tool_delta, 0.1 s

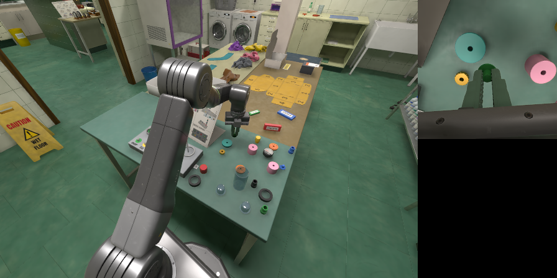R 132 588 627, 0 100 1, 100 0 -4, 11. Base. Head -52 45. Camera 696, 0 71 71, 100 0 0

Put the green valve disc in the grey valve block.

R479450492500499500496
